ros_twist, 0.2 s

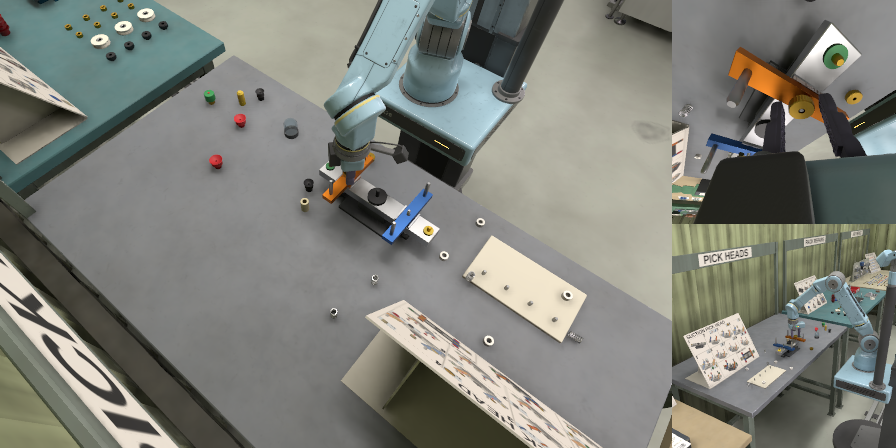R 533 83 90, 0 -1 -100, -70 -72 0, 35. Base. Camera 950 380 775, -40 -31 -86, -63 77 1

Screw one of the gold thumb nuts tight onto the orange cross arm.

twist: {linear: {x: -0.028, y: 0.014, z: 0.000}, angular: {x: 0.04, y: 0.02, z: 2.07}}
gripper: {position: 0.035}
cmd_vel: {linear: {x: 0.000, y: 0.000}, angular: {z: 0.00}}
